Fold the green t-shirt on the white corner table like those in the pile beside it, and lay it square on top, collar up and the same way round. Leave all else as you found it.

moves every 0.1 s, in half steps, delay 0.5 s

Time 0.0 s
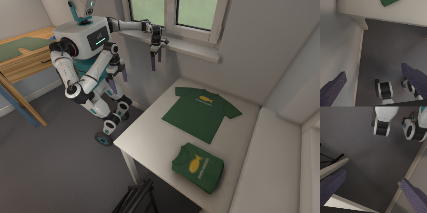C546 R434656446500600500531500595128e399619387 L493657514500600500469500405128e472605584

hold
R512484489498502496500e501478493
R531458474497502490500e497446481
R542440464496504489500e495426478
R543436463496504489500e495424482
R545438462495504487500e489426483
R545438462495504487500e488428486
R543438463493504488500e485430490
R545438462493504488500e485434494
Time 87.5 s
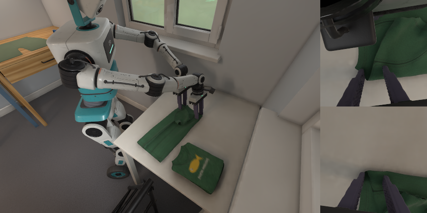C546 R564687407517597480432497427042e495600378 L539687429511598485432496427042e486596493

hold
L500504500
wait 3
L500506500
hold
hold
R499510498498500501493 L500508500501500502493
hold
hold
L502506499500500500504
L500506500500500500504
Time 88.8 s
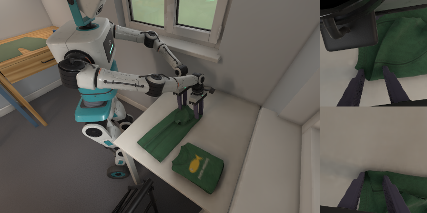C546 R564687407517597480432497427042e495600378 L539687429510598485432496427042e486596493

L501506502502500499514
R498508496500500500495 L501506502502500499496
hold
R501510497 L501508502500500500496
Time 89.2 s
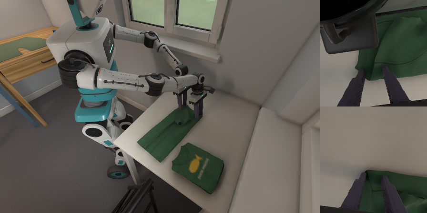C546 R564687407517596480432496427035e495601379 L539687429510598485432495427035e486596492

L500506500500500500505
L501506502502500499514
hold
R499510498500500500495 L501508502500500500494
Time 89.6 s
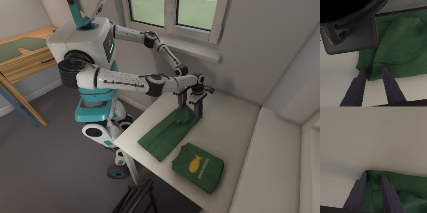C546 R564687407517596480432497427031e495600378 L539687429510598485432496427032e486596493

hold
L501506502
R501510497
hold
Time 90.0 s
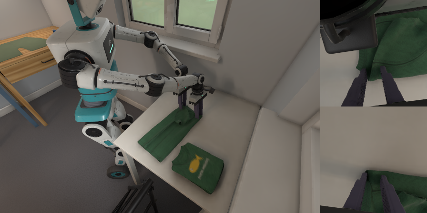C546 R564687407517596480432497427031e495601378 L539687429510598485432496427031e486596493

hold
R499510498501500502494 L501508502502500499495
hold
R502510499500500500500 L502506504
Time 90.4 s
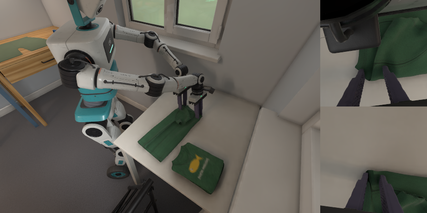C546 R564687407517596480432497427026e495601378 L539687429510598484432495427026e486596493

hold
R500510500500500500494 L501506502501500502494
hold
hold
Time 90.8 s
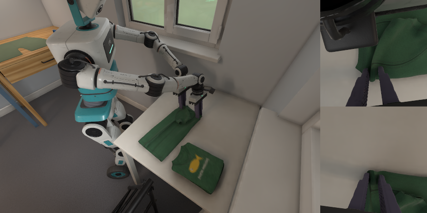C546 R564687407516597480432496427021e495601378 L539687429510598485432496427021e486596493

R500508500 L501508502502500499500
R500508500500500500494 L501508502502500499496
R500510500
L502506504
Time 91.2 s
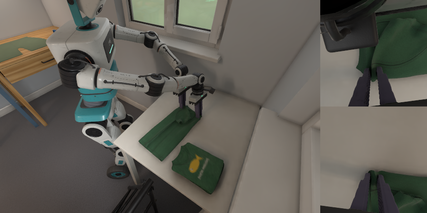C546 R564687407516597480432496427017e495601378 L539687429510598485432495427016e486596493

hold
R500510500500500500494 L502508504500500500494
R500508500500500500494 L501508502500500500494
hold
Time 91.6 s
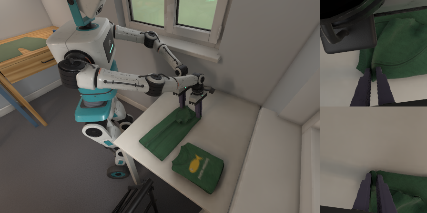C546 R564687407517596479432496427012e495601378 L539687429510598485432496427012e486596492

hold
R500510500
L501506502502500499490
hold
L501508502
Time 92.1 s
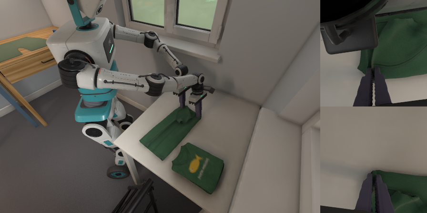C546 R564687407517596479432496427007e495600378 L539687429510598485432496427006e486596493

L501508502501500502500
hold
hold
hold
hold
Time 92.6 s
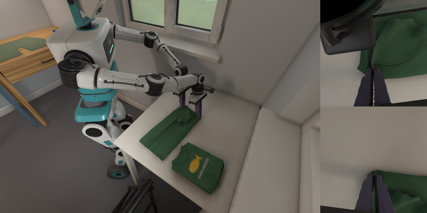C546 R564687407517596479432496427007e495600379 L539687429511598485432496427004e486596493

R500508500
hold
hold
R499510498
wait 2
R500510500501500502500
L501510502
hold
L499508503
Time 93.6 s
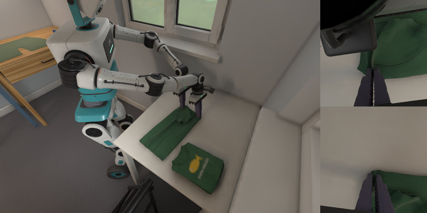C546 R564687407517596479432496427007e495600378 L539687429510598485432496427004e486596492

hold
hold
hold
L501510502
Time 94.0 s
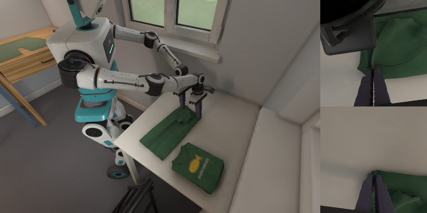C546 R564687407516596479432496427007e494601379 L539687429510598485432496427004e486597492

R499508498
hold
R500510500
hold
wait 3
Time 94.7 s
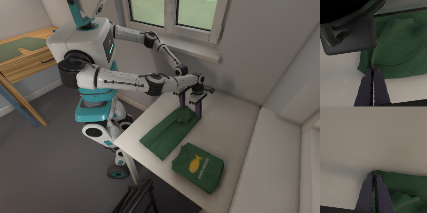C546 R564687407516596479432496427007e495600378 L539687429510598485432496427004e486597492

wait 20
R499494498504500498500 L499494503504500498500
R497476499507500496500 L498478501506500494500
R498462496508500493500 L497464499508500493500
R496454497508500493500 L497452499508500493500
R495450498508498493500 L497448499508498493500
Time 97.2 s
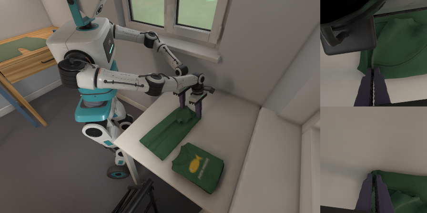C546 R564687407517596480432496427007e495601379 L539687429510598485432496427004e486597492

R496448500510498492500 L497446499510498492500
R497444499510500492500 L498442501510500492500e505454497
R497440499510500492500 L496438502511500492500
R496436500510502492500 L497436504511502492500
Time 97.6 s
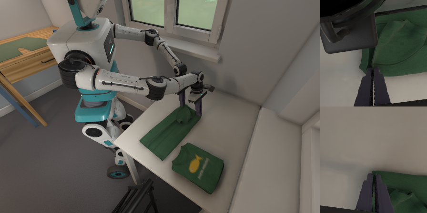C546 R563680407521597484432503427006e496596367 L539680429515598490432503427004e487591494

R496432502511506492500 L497432504510506490500
R496430502510508490500 L499428507510508490500
R496428502510508490500 L500426509510508490500e496448502
R497424504510508490500 L500426512512508489500e496448500
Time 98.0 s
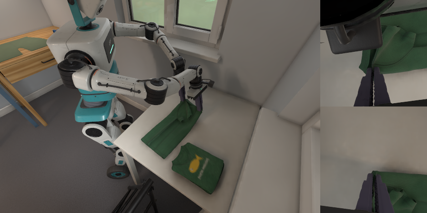C546 R562665407528596492433514427006e496591355 L538665429522597498433514427004e488581494

R496424505510510490500 L500424513512508489500e492446502
R495422507511510487500 L503422514512508489500
R496422509511508487500 L504422516512508489500
R494422510512508489500 L502422517512510489500
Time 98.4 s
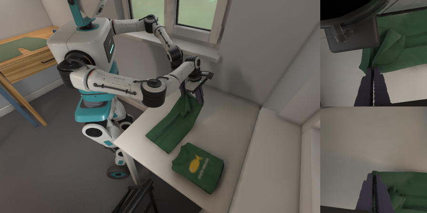C546 R561651407535594498431524432006e495585347 L538651430529596503431523432004e488571495

R492424511510510490500 L503424519511510487500
R491426509509514488500 L507426521511512487500
R491426509509516488500 L507426521509516488500e482458521
R488428511507520487500 L507428521507520487500e478458530
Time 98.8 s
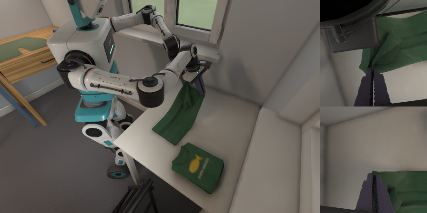C546 R560631409545589503429538440006e494578342 L538632434539591510429537440004e486560496

R487430514505522488500 L507430521507522487500
R487434514503524489500e504460528 L508432523507522487500
R487436514505524488500 L508436523505522488500
R486438512505522488490 L507438521505522488500
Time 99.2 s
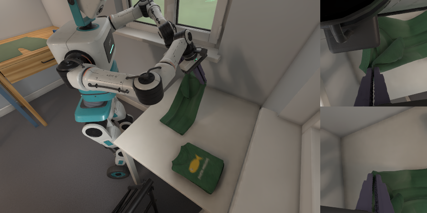C546 R558617411552585505428547450006e493573340 L540617438548587512428547450004e482550500

R486440512503520489500 L509442520505522488500
R484444513503520489500 L509444520505520488500
R486448512503520489500 L510448522504520491500
R486450512503520489500 L508450519504520491500
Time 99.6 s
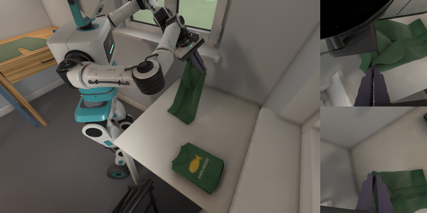C546 R556601414561580498425556465006e494565345 L541602443558581506425556464004e477544509

R485454510504518491500 L508452519503518489500e476490531
R487458509502516492500 L507458517504516491500e477490529
R489460508502516492500 L506460515502514492500
R490466508503514494500 L506466515502512492500
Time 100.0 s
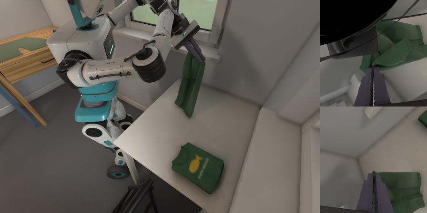C546 R552587417567574489426564480005e494558352 L543588448565576498426564480004e472542518

R492470507503512494500 L505470513503512494500
R495482503 L504482507
R498494501
hold
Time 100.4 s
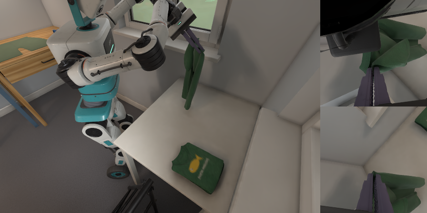C546 R549578419569570482428569491005e493552359 L545578451570571491429569490004e468540525

hold
hold
hold
hold
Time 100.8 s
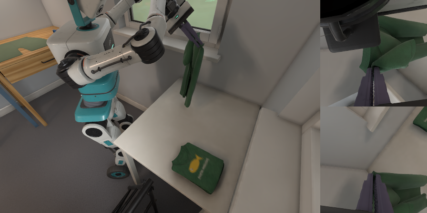C546 R548575420570568480429571494005e493550361 L546575453571570489430571494004e466540527

hold
hold
hold
hold
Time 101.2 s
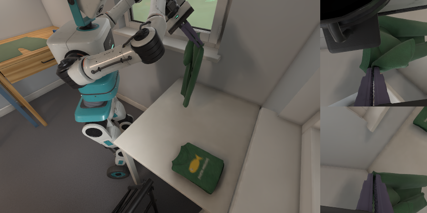C546 R548575420570568480429571494005e493550361 L545575453571570489430571494004e466540527

hold
hold
hold
hold
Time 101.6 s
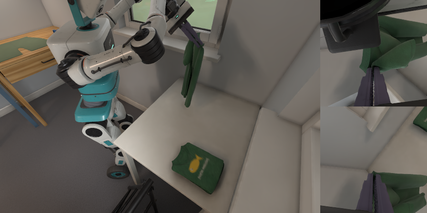C546 R548575420570568480429571494005e493550361 L545575453571570489430571494004e466540527

hold
hold
hold
hold
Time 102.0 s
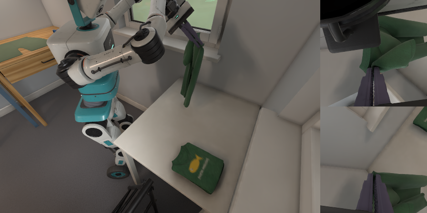C546 R548575420570568480429571494005e493550361 L545575453571570489430571494004e466540527

hold
hold
hold
hold
B500500494
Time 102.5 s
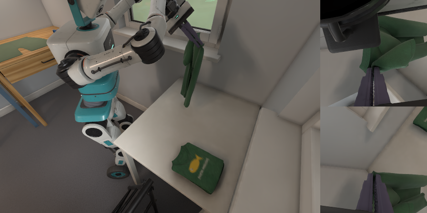C546 R548575420570568480429571494005e493550361 L545575453571570489430571494004e466540527

B500500482
B500500470
R500500496 L500500496 B500500459
B500500449
B500500440
B500500433
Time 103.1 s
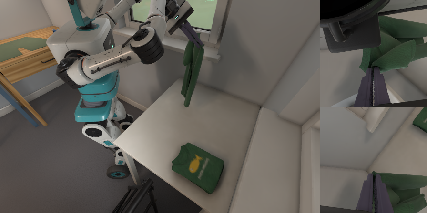C546 R548575415569568478429571497005e491550359 L546575448570570486429571497004e468540526

R499500498500502500500 L499500498 B500500429
L499500498500502500500 B500500426
R499500498 B500500425
B500500426
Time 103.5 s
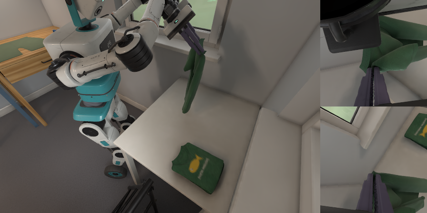C546 R544575390565568467430571508004e480550346 L548575423567570475430571508004e483540514

B500500430
B500500435
R501500502 B500500443
B500500452
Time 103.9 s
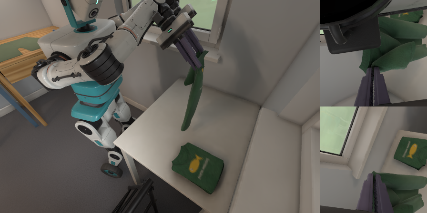C546 R531575359555568452434571525004e459550331 L543575390559570460434571525004e500540494

B500500462
R501498502 L501498502 B500500473
B500500485
R502500504500500500500 L502500504
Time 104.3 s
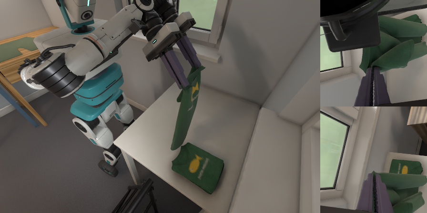C546 R516575336545568443440571537004e439550322 L533575364551570450440571537004e512540473

L502500504
R501500502
hold
hold
